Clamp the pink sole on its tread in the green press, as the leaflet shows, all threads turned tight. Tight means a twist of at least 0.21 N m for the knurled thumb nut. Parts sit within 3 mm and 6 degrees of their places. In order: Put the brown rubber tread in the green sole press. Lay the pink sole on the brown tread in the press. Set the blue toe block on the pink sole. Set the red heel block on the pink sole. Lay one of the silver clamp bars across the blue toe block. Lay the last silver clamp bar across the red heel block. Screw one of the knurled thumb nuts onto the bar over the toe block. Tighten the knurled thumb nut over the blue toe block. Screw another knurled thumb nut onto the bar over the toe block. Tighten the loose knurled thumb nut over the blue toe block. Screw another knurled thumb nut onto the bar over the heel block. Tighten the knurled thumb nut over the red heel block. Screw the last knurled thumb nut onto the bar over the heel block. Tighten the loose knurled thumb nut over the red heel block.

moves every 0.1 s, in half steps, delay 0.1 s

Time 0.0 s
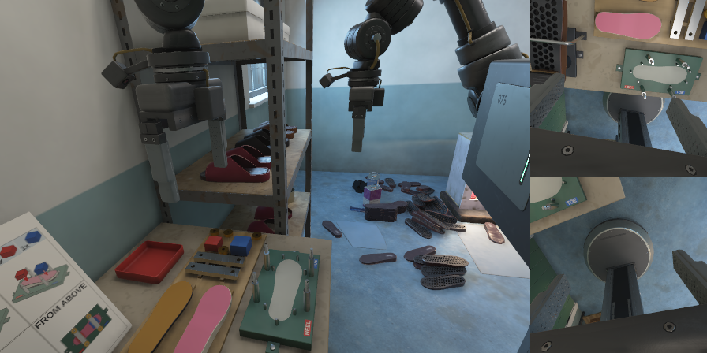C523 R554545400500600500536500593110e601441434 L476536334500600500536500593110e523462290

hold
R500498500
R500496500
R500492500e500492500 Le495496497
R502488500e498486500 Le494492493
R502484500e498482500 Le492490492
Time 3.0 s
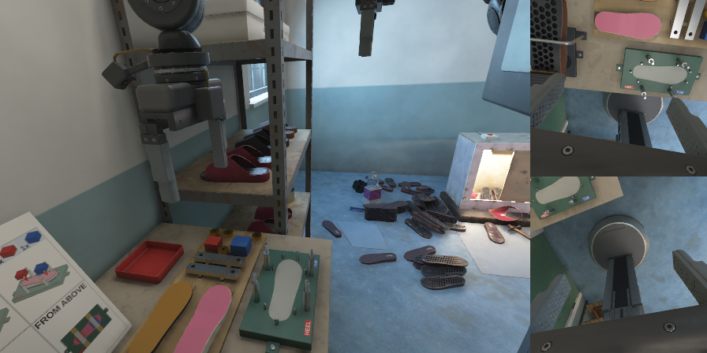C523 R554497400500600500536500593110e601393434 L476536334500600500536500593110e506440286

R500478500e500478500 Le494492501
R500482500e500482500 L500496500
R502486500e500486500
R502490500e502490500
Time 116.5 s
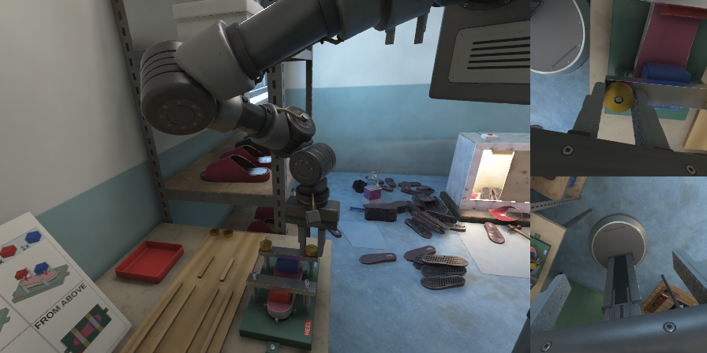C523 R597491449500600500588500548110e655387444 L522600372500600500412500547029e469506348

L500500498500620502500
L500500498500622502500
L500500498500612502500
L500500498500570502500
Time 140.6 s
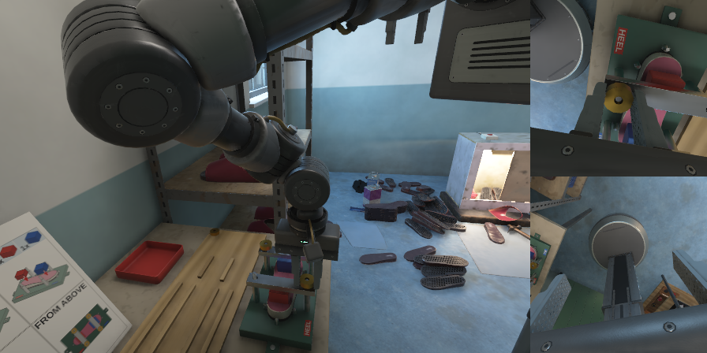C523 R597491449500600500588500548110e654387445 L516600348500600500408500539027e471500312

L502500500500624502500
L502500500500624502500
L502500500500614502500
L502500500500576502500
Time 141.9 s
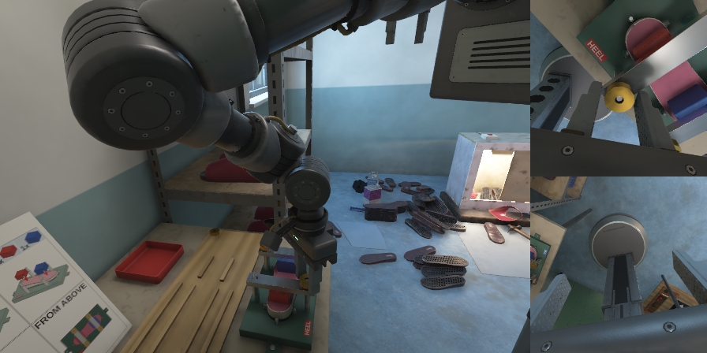C523 R597491449500600500588500548110e654387445 L516600348500600500449500586036e471501312

L500500502502380500500
L498500500500378500500
L500500500500378500500
L500500500500376500500
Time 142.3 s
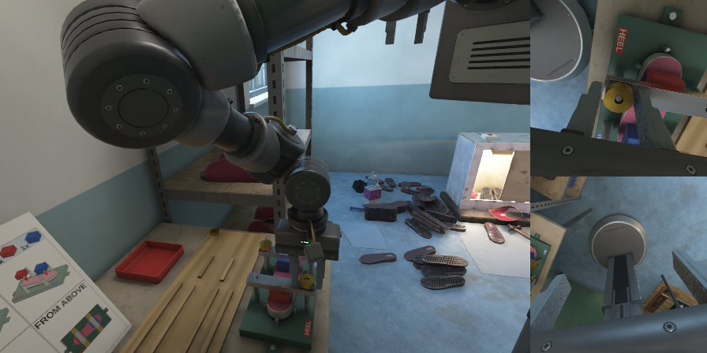C523 R597491449500600500588500548110e655387444 L516600348500600501401500516036e471500312

L502500500500378500500
L500500500500378500500
L500498500500378500500
L500498500500378498500
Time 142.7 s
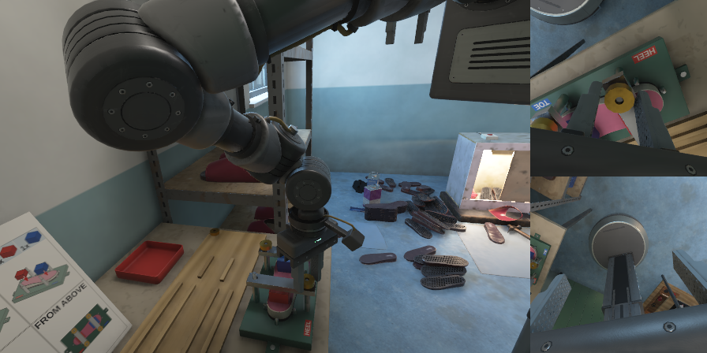C523 R597491449500600500588500548110e655387444 L516600348500600500425500433036e471501312

L500500500501378498500e499494502
L500500500500378500500
L500500500500378500500
L500500502500380500500
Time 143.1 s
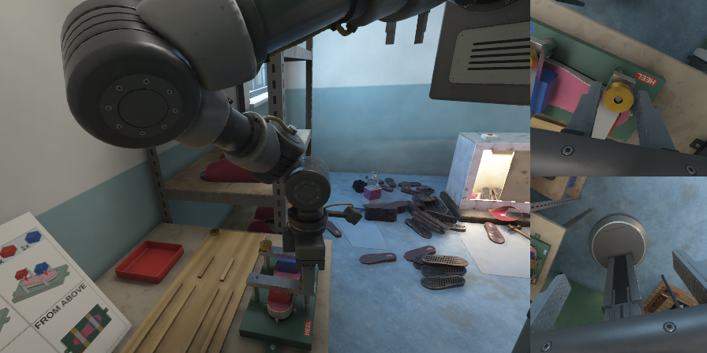C523 R597491449500600500588500548110e655387444 L516600348500600501505501400036e471500312

L500500500500378500500
L500500500500376500500
L501500498500378498500
L502500500500378498500
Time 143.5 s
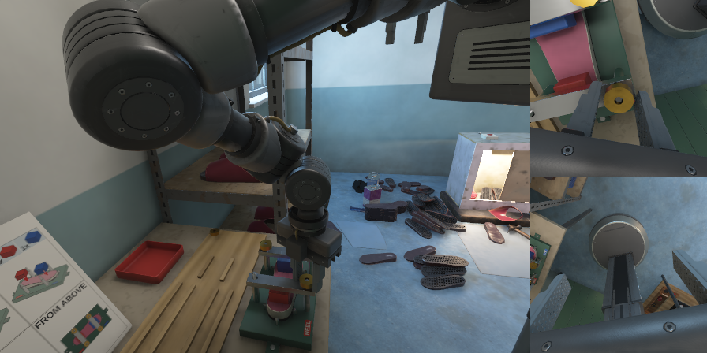C523 R597491449500600500588500548110e655387444 L516600348500600500581501441036e471501312

L500500500500380500500
L500500500500388500483
L500500500500424500500e499496502
L500500500500474500500
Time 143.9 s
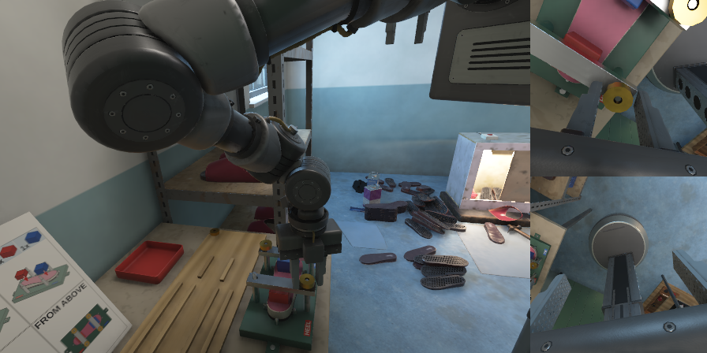C523 R597491449500600500588500548110e655387444 L516600348500600500598500519036e472501312

L500500502500542500500
L502500500500594500500
L502500500500620500500
L502500500500624500500
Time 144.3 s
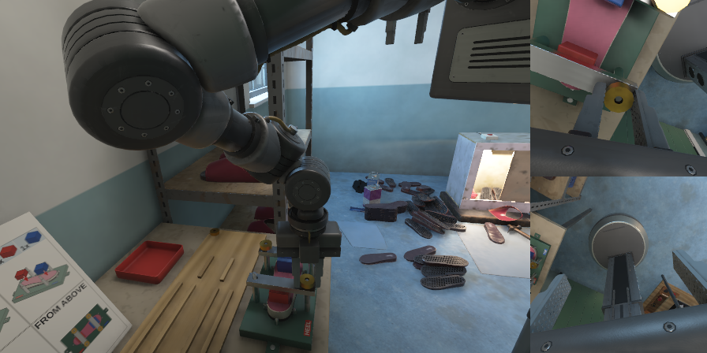C523 R597491449500600500588500548110e654387445 L516600348500600500598500481028e471500312

L502500500500624500500
L502500500500624500500
L502500500500624502500e498498507
L502500500500624502500
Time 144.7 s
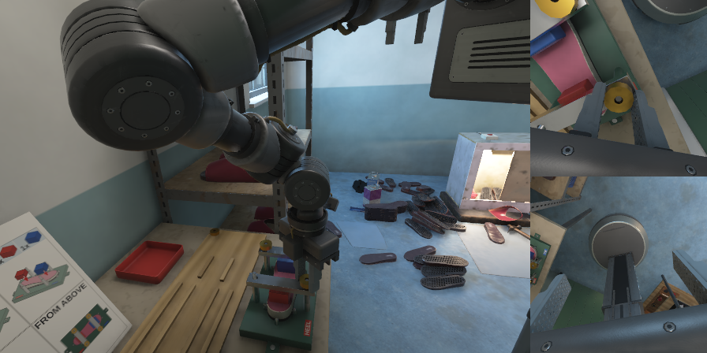C523 R597491449500600500588500548110e654387445 L516600348500600500547500411028e472500311

L502500501500624500500
L502500501500624500500
L502500500500624500500
L502500500500624502500
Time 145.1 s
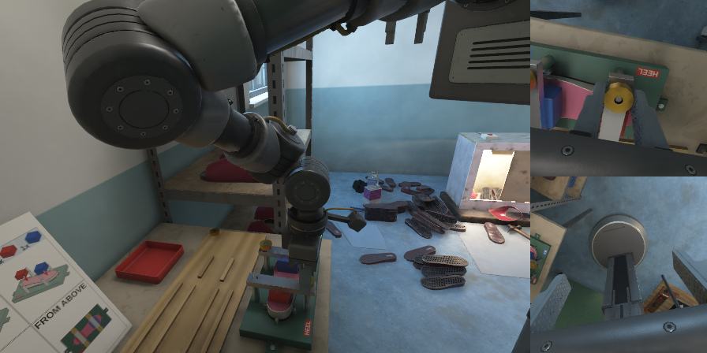C523 R597491449500600500588500548110e655387444 L516600348500600500459500409028e471500312

L500500500500622502500
L500500500500622500500
L500500502500622500500
L500500502500624500500
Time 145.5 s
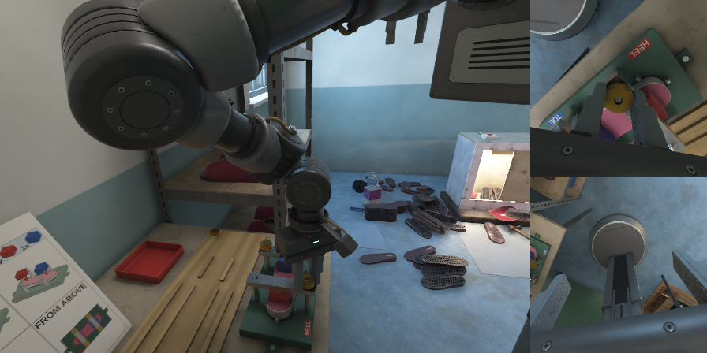C523 R597491449500600500588500548110e655387444 L516600348500600501403500474027e471500312

L500500502500624500500e498496507
L500500502499624502500
L502500501500624502500
L502500501500624502500
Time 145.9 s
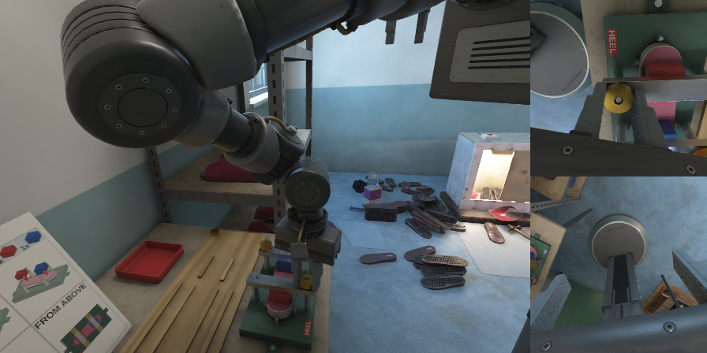C523 R597491448500600500588500548110e654387445 L516600348500600500420500559027e471500312

L502500501500624502500
L502500501500616502500
L502500501500572500500
L502500501500528500500
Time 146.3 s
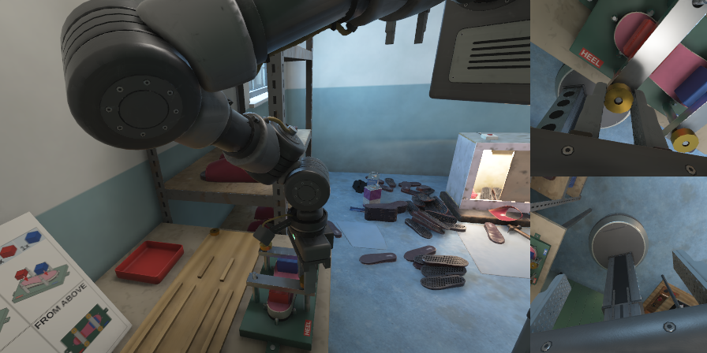C523 R596491448500600500588500548110e654387445 L516600348500600500491500600027e471500312

hold
hold
L502500501500498500510
L502500500500488500509
L502500500500450500500
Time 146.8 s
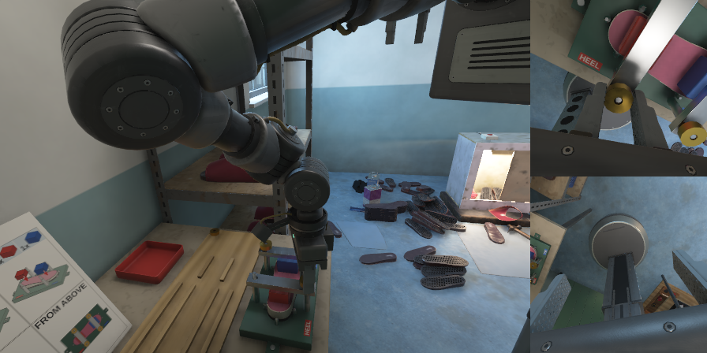C523 R597491448500600500588500548110e654387445 L516600348500600500496500600027e471500312

L502500500500408500500
L502500501500388500500
L500500500500384500500
L500498500500386500500e497496503
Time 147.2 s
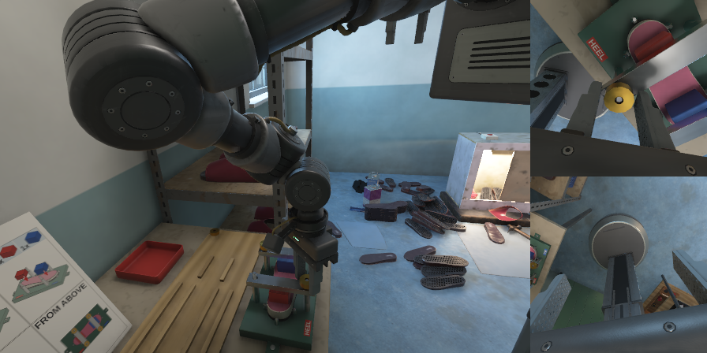C523 R597491449500600500588500548110e654387445 L516600348500600500444500583036e472501312

L500498500500386500500
L500500502500384500500
L500500500500384500500
L500500498500384500500
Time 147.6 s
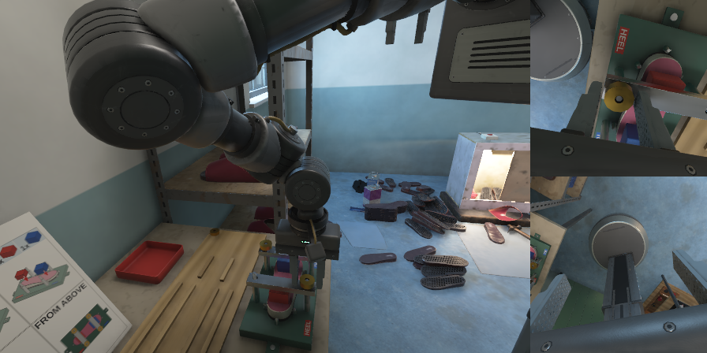C523 R597491449500600500588500548110e654387445 L516600348500600500401500514036e471501312

L501500498500386500500
L500500500502384500500
L500500502502384500500
L500500500500386500500e497498505
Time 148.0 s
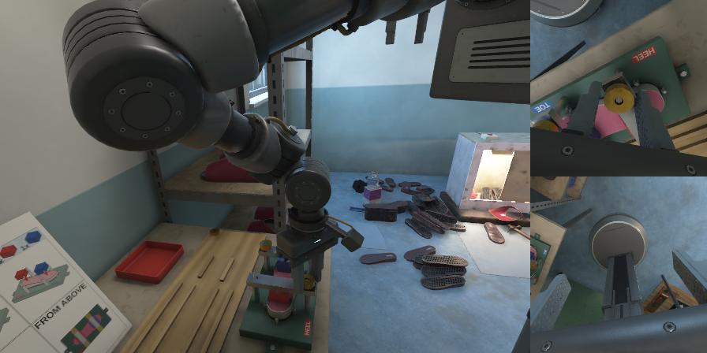C523 R597491449500600500588500548110e654387445 L516600348500600501423500436036e472501312

L502500500500386500500
L500498502500386500500
L500500500500384498500
L500500500500384498500
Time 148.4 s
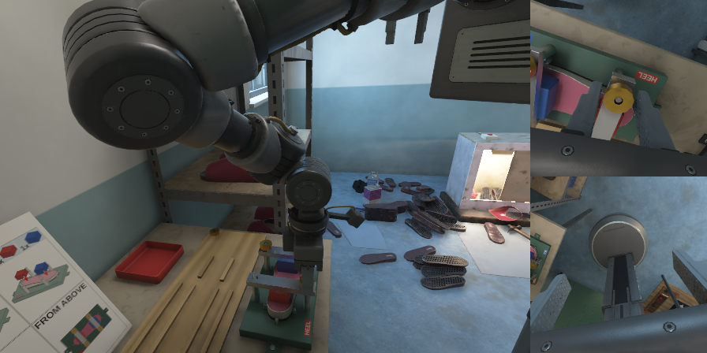C523 R597491449500600500588500548110e654387445 L516600348499600501496501400036e471500312

L500500498500384500500
L500500500500386500500
L500500500500386500500
L500500500500386500500e497498503
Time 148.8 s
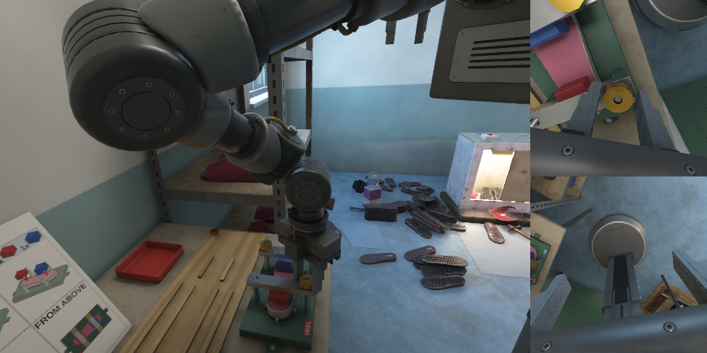C523 R597491449500600500588500548110e654387445 L516600348500600500572500430036e472501312

L502500500500384500500
L500498502502384500500
L500500500501392498483
L500500498500430498500
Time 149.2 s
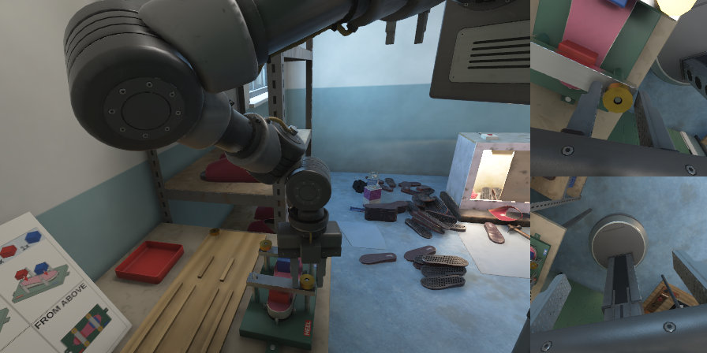C523 R597491449500600500588500548110e654387445 L516600348500600501600500507036e471501312

L500500500500478500500
L500498502500540500500
L500500502500588500500
L500500502500612502500
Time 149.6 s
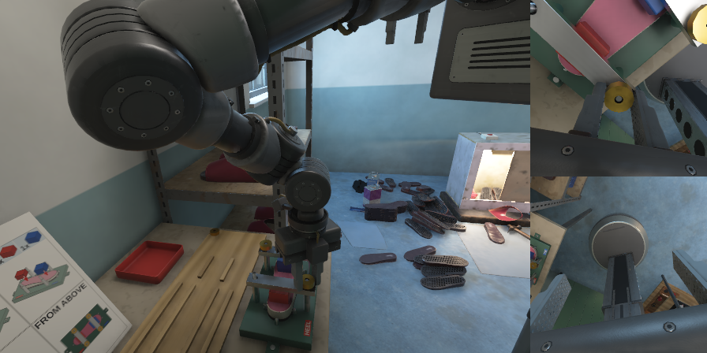C523 R597491448500600500588500548110e654387445 L516600348500600500597500526028e472500312

L500498502500616502500
L502500501500616500500e498498507
L502500500500616500500
L502500500500616502500
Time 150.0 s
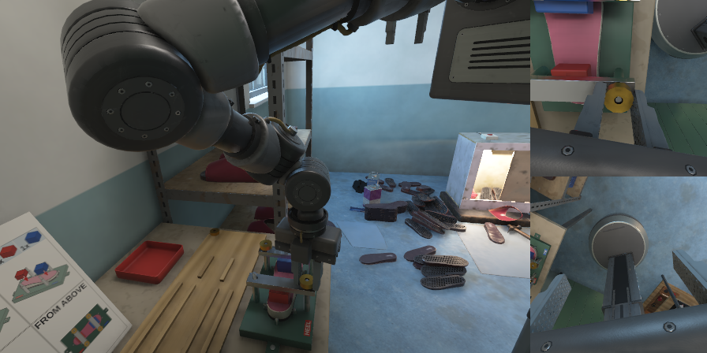C523 R597491449500600500588500548110e654387445 L516600348500600501585500447027e471500312

L502500500500616502500
L502500500500616502500
L500500500500616502500
L500500500500616502500
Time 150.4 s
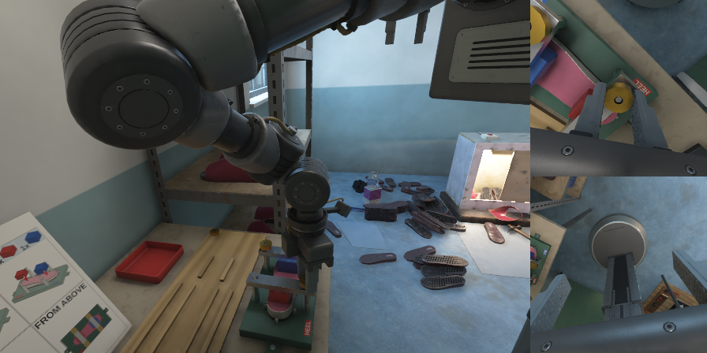C523 R597491449500600500588500548110e654387445 L516600348500600500516500401027e471500312

L500500500500616502500
L500500500500616502500
L500500500500614502500e497498505
L500500500500616502500
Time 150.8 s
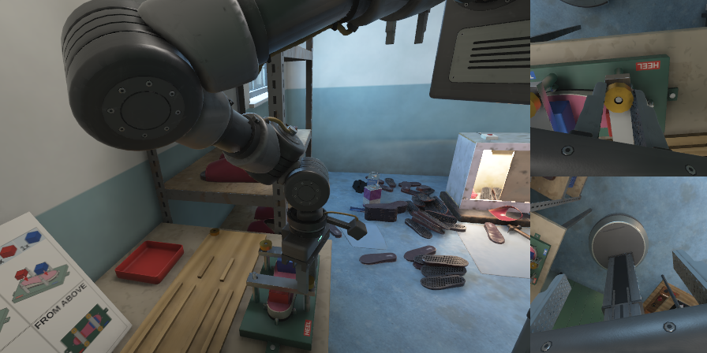C523 R597491449500600500588500548110e654387445 L516600348501600500438500422027e472501312

L500500500500616502500
L500500500500616502500
L500500500500616502500
L502500500500616502500
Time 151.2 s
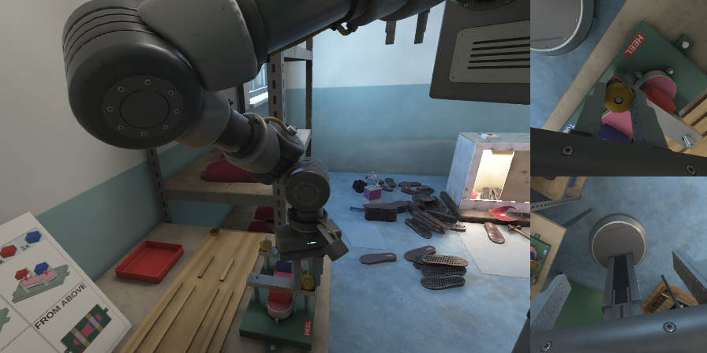C523 R597491449500600500588500548110e654387445 L516600348500600500400500495027e471500312

L502500500500616502500
L502500500500614502500
L502498500500608502500
L502498500500568502500
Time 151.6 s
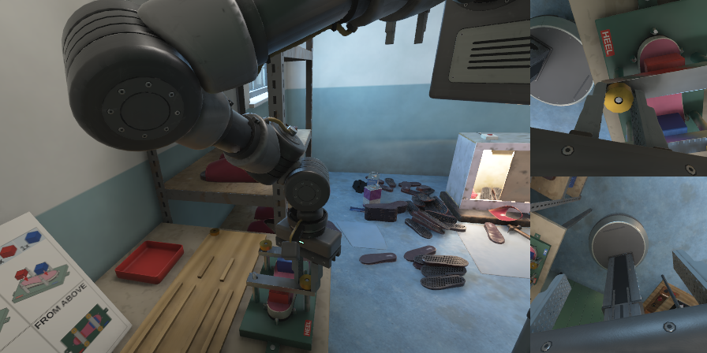C523 R596491449500600500588500548110e654387445 L516600348500600500429500571027e472501312

L502498500500528500500
L502498500500508500500
hold
hold
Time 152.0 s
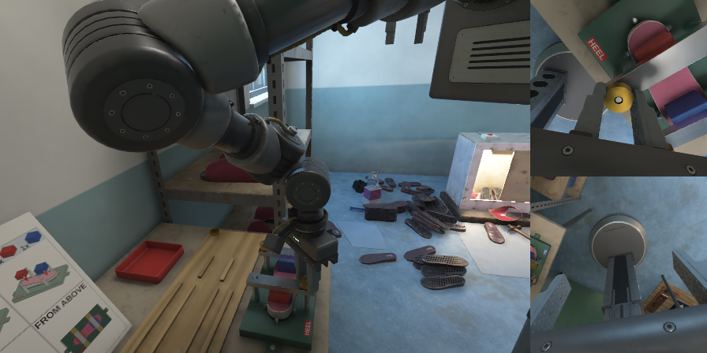C523 R597491449500600500588500548110e654387445 L516600348500600500453500588027e472501312

L500498500500504500510
hold
hold
hold
L500496502
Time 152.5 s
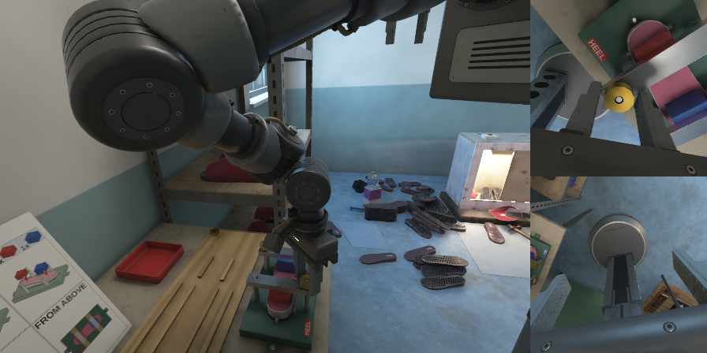C523 R597491449500600500588500548110e654387444 L516600348500600500454500589037e472501312

L500478500
L497458505500494500500
L480454526500460500500e484474520
L461464551500422500500
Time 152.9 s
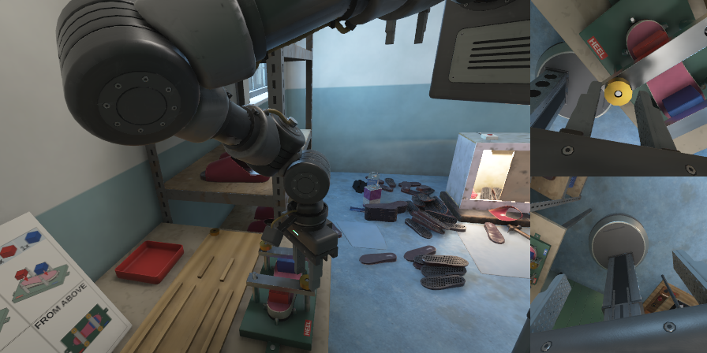C523 R596491449500600500588500548110e654387445 L516595349500600500453500588037e471499312

L445480567500398500500
L438494573500388498500
L436500576500382498500
L437500578500380500500
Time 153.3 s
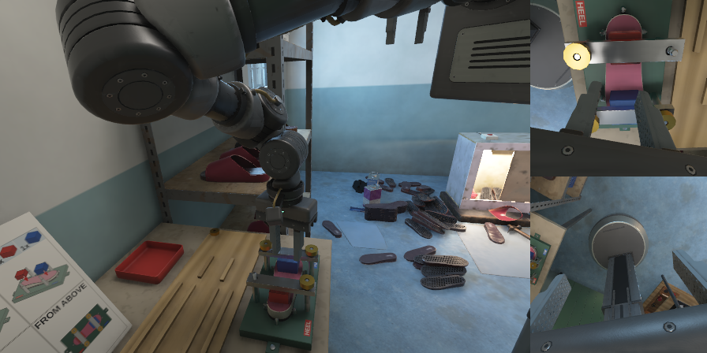C523 R597491449500600500588500548110e654387445 L506591361500600500408500540037e468496319

L437498578500380500500
L438498575500382500500
L439498577500382500500
L437500579500380502500e497508554
